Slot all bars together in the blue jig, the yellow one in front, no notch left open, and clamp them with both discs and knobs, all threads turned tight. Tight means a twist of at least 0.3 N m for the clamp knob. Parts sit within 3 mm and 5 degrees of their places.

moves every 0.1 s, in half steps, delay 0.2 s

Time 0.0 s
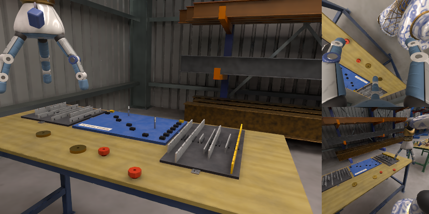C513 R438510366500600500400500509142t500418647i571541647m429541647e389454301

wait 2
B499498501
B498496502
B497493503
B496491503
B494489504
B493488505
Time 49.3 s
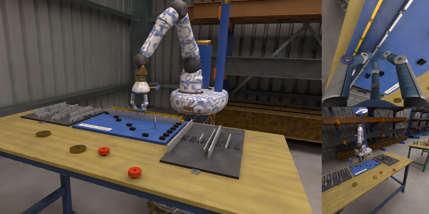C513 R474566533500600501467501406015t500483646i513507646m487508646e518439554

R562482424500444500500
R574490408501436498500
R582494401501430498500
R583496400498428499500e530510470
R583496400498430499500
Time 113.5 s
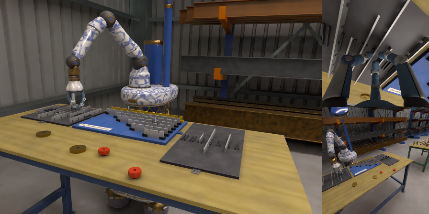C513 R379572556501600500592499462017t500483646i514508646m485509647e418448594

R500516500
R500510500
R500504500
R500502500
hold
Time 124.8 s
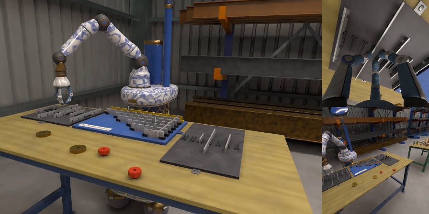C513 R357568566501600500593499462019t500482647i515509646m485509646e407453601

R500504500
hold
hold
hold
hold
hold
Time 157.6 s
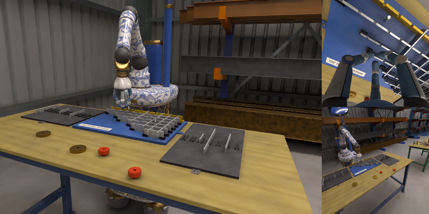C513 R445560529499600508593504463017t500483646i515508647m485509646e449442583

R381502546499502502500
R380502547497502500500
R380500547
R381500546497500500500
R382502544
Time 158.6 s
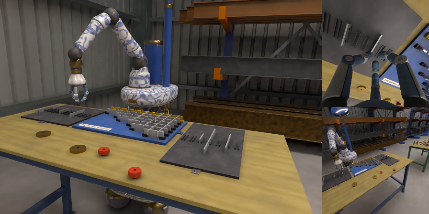C513 R382561551501600503593501462017t500483646i515508647m485509646e423444596

R381500546
R382502544
R385504544497500500500
R397510538
R414518531
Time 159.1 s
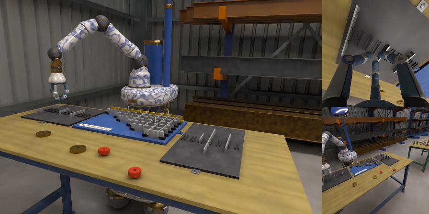C513 R350562563501600501593500462017t500483646i515508647m485509646e407453601

R443528520
R469532512499500502500
R488526503
R497518500
hold
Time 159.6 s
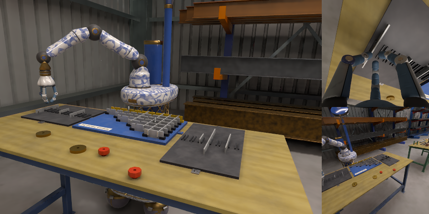C513 R332568570501600499593499462017t500483646i515508647m485509646e395467604

R500504500
hold
hold
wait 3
R498506499499502502500
R498514499
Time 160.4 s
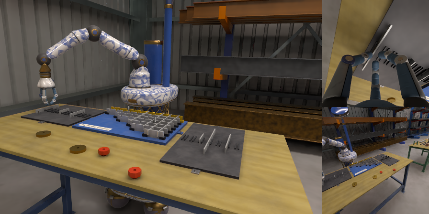C513 R332570570501600499593499462017t500483646i515508647m485509646e394467604

R500518500
R500518500
R500516500
R500514500
R500510500
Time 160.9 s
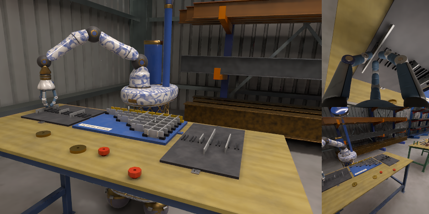C513 R332573570500600499592500462017t500483646i515508647m485509646e393469604

R500506500
hold
hold
hold
R502502501t500505500i495497500m504498500
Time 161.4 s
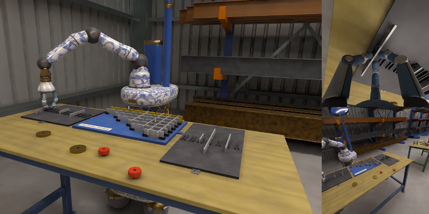C513 R332576570500600499592500462017t500483646i515508647m485509646e393470604

hold
Rt500505500i495497500m504498500
Rt500504500i496498499m504497500
Rt500511494i486492491m513492492
Rt500521487i474485479m525485481
R500498500t500523484i473483477m526484477
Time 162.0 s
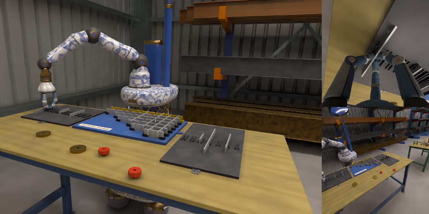C513 R332576570500600499592500462008t500488647i510506647m489507647e393470604

R500492500t500520486i480486483m520487483
R500482500t500521487i480485484m521487483
R501472498t500521487i477485481m522486482
R507454498t500523485i475484478m524485479
R515440496
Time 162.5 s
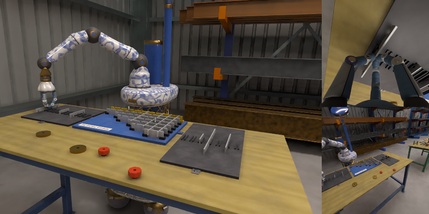C513 R332574570500600499592500462000t500490645i505505644m494505644e394468604

R536438489
R560448483
R589464474
R613478470
R624488465
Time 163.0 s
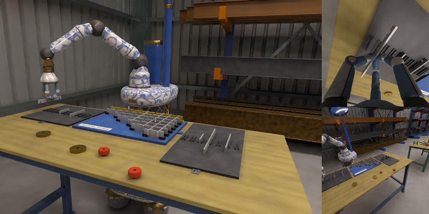C513 R342560567499600499592500462000t500490645i505505644m494505644e404454605

R626492465
R626494465m524485480
R628492463
R628492463t500522486
R628494463
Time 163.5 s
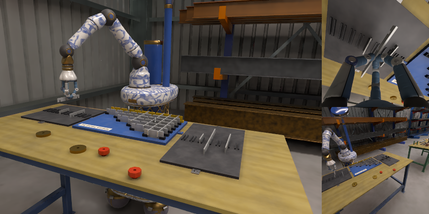C513 R372557559499600499592500462000t500490645i505505644m494505644e419443603

R626494465i476484479
R626494465
R628492463
R626492462501500498500
R625494464
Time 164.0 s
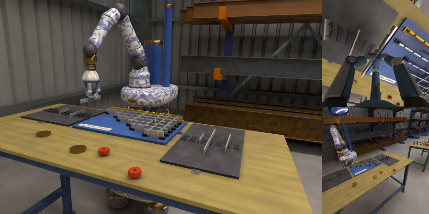C513 R411556548499600499592500462000t500490645i505504644m494505644e439435600

R626494465m523485480
R628492463
R625494464
R615500466
R600506470e537510470
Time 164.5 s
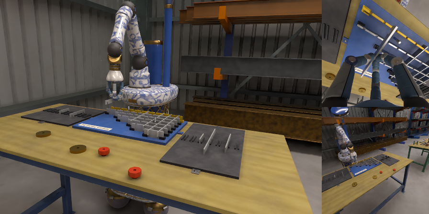C513 R446554539499600500592501462000t500490645i505504644m494505644e451434596

R577518478
R552532484
R525542494
R507544498
R500532500
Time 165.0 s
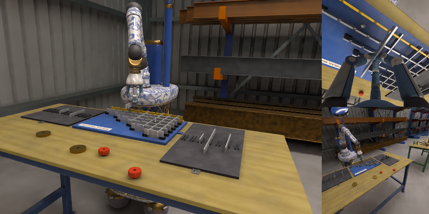C513 R467559533500600500592501462000t500490645i505504644m494505644e458438587

R499518502
R499508502
hold
R498500499
hold
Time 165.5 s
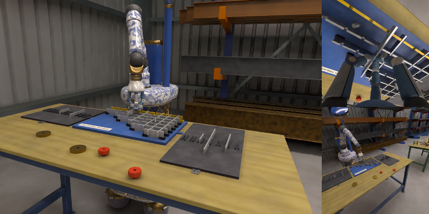C513 R468566533500600500592500462000t500490645i505504644m494504644e458440584

R500500500
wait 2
R500504500501498498500
R499510502503496500500
R499514502
R500514500
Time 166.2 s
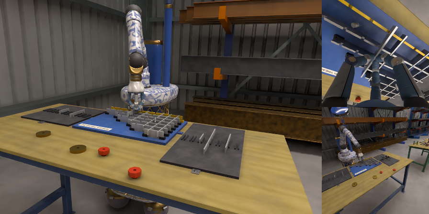C513 R468567533501600501593500462000t500490645i505504644m494504644e457440583

R500512500
R500510500
R500510500
R500510500
R500506500
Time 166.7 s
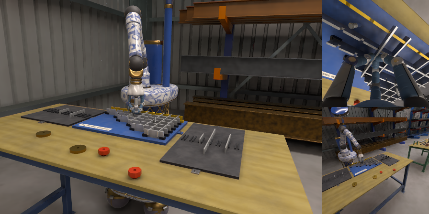C513 R468571533500600501593500463000t500490645i505504644m494504644e457443580

R500504500
hold
hold
hold
R502500501t500512494i487491491m513492491
Rt500499500i499500500m501500500
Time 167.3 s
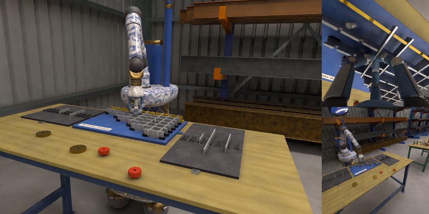C513 R468572533500600501593500463000t500490645i505504644m494504644e458443579

Ri501500500m499500500
Rt500499499i501501500m499501500
R501498498t500499499i502501499m499501499
R501496498t500499499i502502500m498501500
R500494500t500498500i503502500m498501500
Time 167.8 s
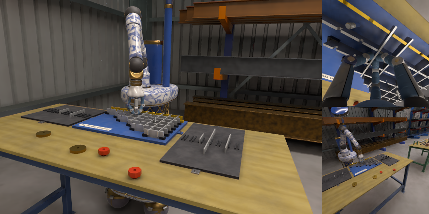C513 R468572533500600501593500463004t500487646i506505644m493505644e458443579

R500490500t500498500i502501500m498501500
R500484500t500499500i503501500
R500478500t500499500i504501501m497502501
R492468501t500499501i505501502m496502502
R479462504t500498501i504501502m496502502
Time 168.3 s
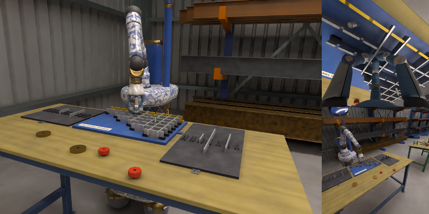C513 R468568533500600501593500463010t500485646i510507644m490507644e458442582

R457466508m497501502
R433476510i502501501m498500501
R410486513
R395494514500500500500m499500500
R385500516
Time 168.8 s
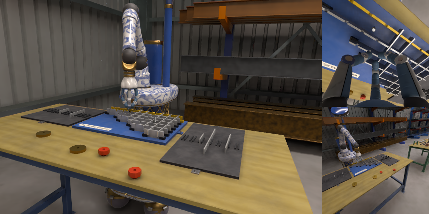C513 R456561534500600501593500463017t500483647i514508646m486508647e453438588

R381502516500502500500
R381500516
R381500516
R382500517499500502500
R382502517
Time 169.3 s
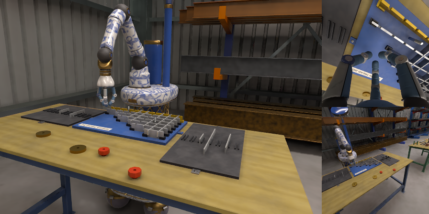C513 R421561538501600501593499463018t500483647i515509647m485509647e437439592

R384502515499502502500
R388504516
R402510514
R419518512
R445528506
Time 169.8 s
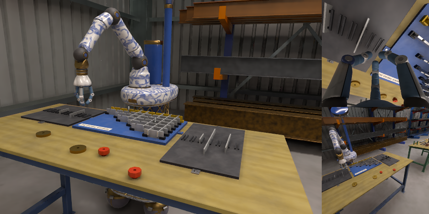C513 R391562542501600500592499462018t500483647i515509647m485509647e422445594

R469532504
R487526500
R497516500
R500508500
hold
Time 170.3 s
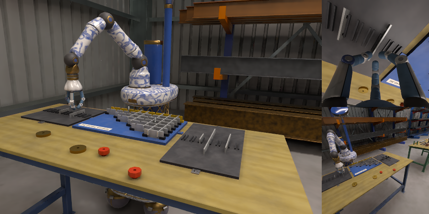C513 R382569543501600500592499462018t500483647i515509647m485509647e416450592

R500502500
hold
hold
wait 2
R502506501
R502514501
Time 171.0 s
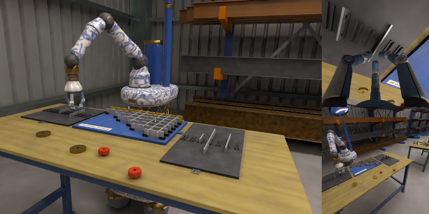C513 R382570543500600500592499462018t500483647i515509647m485509647e416451592

R500518500
R500518500
R500516500
R500514500
R500510500
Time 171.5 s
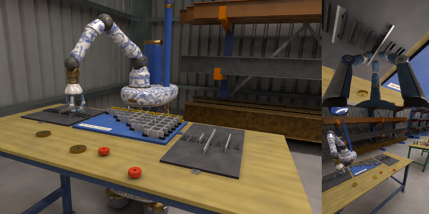C513 R383574543501600500592499462018t500483647i515509647m485509647e415452591

R500506500
hold
R500500500
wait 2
R500500500t500505500i496497500m504498500
R500502500
Rt500505500i496497500m504497500e505500496
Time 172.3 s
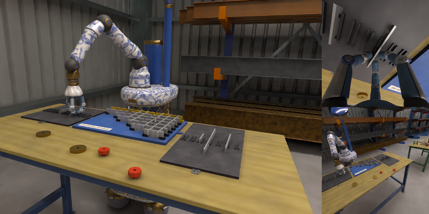C513 R383576543501600500592499462018t500483647i515509647m485509647e414454590

Rt500504500i496498500m504497500
Rt500509496i489494494m511494494
Rt500519488i476486482m523487482
Rt500525482i471482474m529483474
R500498500t500522486i479485482m521486483
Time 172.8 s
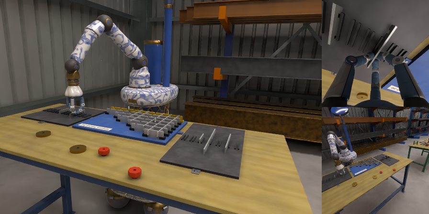C513 R383576543500600500592499462003t500489647i507505645m493505645e415454589

R500496500t500522486i477485480m523485481
R500492500t500524484i474484477m525484478
R502484501
R503474500
R507462500t500523485
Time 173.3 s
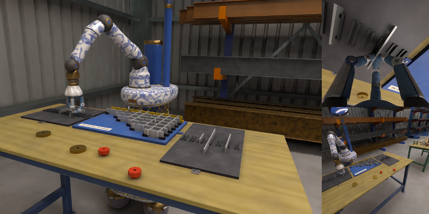C513 R382576543500600500592499462000t500491645i505505644m495505644e415454589

R516452499
R541454498i475484478
R571462496501500498500m524484479
R598474496
R615482494
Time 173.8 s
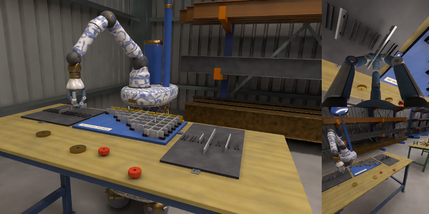C513 R387566543500600499592500462000t500491645i505505644m495505643e420447593

R625486494501500498500
R629486494504500498500
R629488494
R625490494502500497500
R609498494
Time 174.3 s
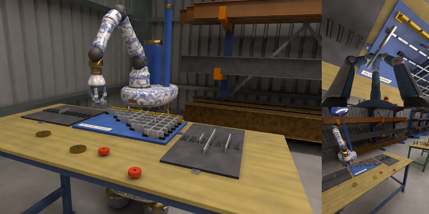C513 R418560542501600501592500462000t500491645i505505644m495505643e436438594

R592508494
R564520495501500498500
R538530499
R516526499
R503516500
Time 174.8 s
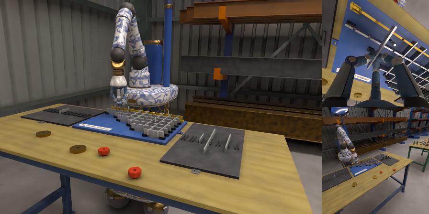C513 R445561541501600502592500462000t500491645i505505644m495505643e447436592

R500508500
R500504500
hold
hold
hold
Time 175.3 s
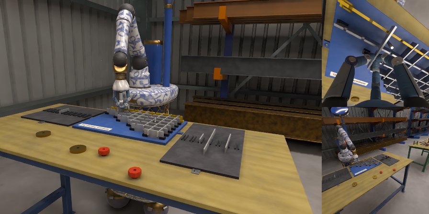C513 R447566541502600503592499462000t500491645i505505644m495505643e447438589

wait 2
R499506502503498500500
R497512500504498501500
R498514499
R500514500
R502512501
